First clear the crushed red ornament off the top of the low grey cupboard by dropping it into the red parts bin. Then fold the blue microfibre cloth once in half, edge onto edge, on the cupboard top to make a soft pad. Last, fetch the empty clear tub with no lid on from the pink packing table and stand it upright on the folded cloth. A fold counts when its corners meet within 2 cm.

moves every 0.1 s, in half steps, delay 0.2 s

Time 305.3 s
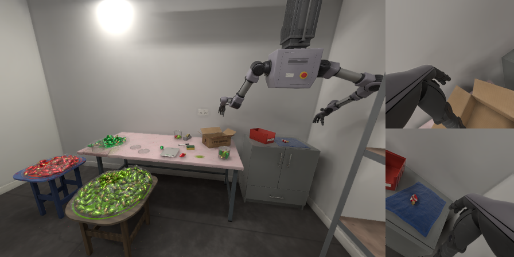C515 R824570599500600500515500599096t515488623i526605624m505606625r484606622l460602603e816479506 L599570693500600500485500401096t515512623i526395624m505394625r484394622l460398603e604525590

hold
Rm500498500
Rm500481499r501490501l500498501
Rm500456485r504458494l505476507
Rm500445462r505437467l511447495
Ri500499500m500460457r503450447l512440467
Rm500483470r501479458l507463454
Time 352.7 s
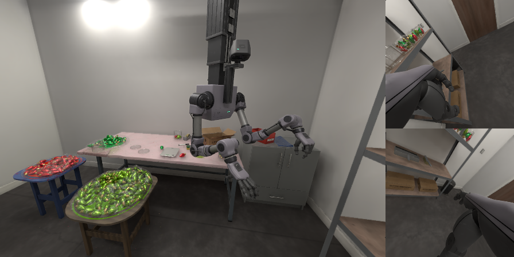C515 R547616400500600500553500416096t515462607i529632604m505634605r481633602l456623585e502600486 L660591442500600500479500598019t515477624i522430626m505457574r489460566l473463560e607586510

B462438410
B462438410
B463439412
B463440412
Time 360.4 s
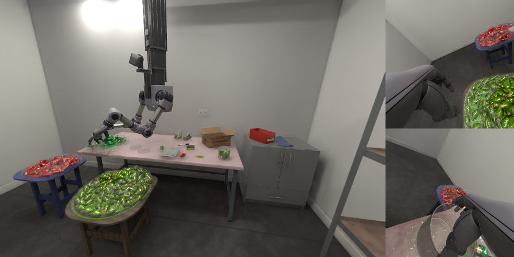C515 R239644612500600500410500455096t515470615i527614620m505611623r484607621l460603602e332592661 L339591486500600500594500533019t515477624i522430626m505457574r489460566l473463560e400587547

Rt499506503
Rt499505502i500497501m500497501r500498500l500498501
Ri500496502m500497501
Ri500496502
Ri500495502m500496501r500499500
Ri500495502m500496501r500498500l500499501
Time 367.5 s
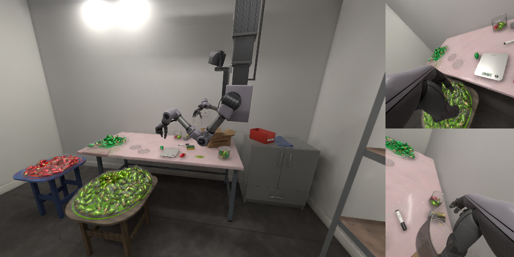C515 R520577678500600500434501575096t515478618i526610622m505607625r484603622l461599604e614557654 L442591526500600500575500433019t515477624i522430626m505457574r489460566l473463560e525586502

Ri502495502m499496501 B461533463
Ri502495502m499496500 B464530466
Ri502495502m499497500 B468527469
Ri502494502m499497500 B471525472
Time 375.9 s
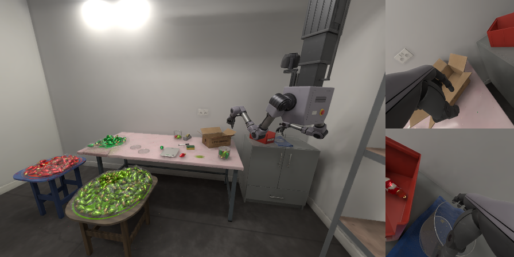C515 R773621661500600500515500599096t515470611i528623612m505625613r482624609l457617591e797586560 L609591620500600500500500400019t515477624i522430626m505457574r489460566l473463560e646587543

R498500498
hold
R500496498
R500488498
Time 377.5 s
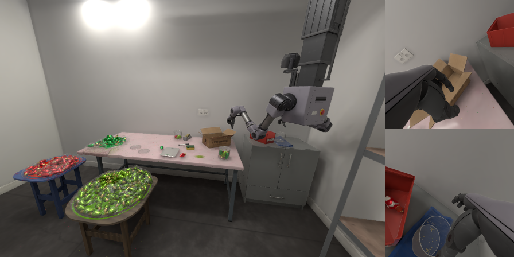C515 R773594660500600500515500599096t515470611i528623612m505624613r482624609l457617591e811571569 L609591620500600500500500400019t515477624i522430626m505457574r489460566l473463560e646587543

hold
hold
hold
hold
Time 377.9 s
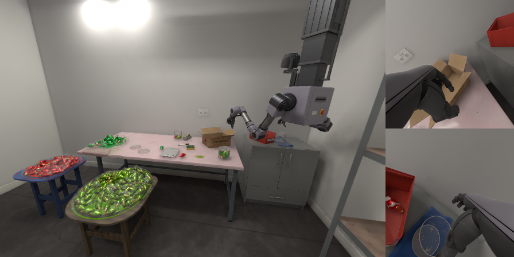C515 R773594660500600500515500599096t515470611i528623612m505624613r482624609l457617591e812571569 L609591620500600500500500400019t515477624i522430626m505457574r489460566l473463560e646587543

hold
hold
hold
hold
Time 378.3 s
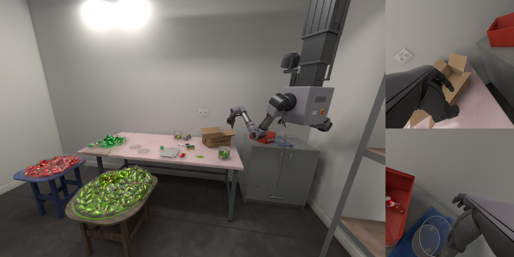C515 R773594660500600500515500599096t515470611i528623612m505624613r482624609l457617591e812571569 L609591620500600500500500400019t515477624i522430626m505457574r489460566l473463560e646587543

done
